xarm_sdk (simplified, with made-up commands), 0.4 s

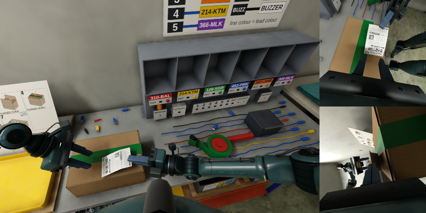R 382 98 139, 18 98 -8, -1 -8 -100, 0. L 367 241 168, 12 -57 -81, -98 -21 0, 36. Base. Head 0 44. Camera 111 0 659, 72 0 -70, 0 -100 0
right.set_servo_cartesian([381.7, 97.9, 138.7, -94.4, 0.1, -10.5])
right.set_gripper_position(2)
left.set_servo_cartesian([366.6, 241.0, 167.6, 179.7, -35.6, -77.9])
left.set_gripper_position(276)
base.move(0.0, 0.0, 0.0)
head.move(-0.1, 44.1)

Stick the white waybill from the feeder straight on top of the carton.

right.set_servo_cartesian([382.2, 105.2, 121.5, -94.4, 0.1, -10.6])
right.set_gripper_position(0)
left.set_servo_cartesian([368.8, 229.4, 147.4, 179.9, -35.5, -77.9])
base.move(-0.1, 0.2, 0.0)
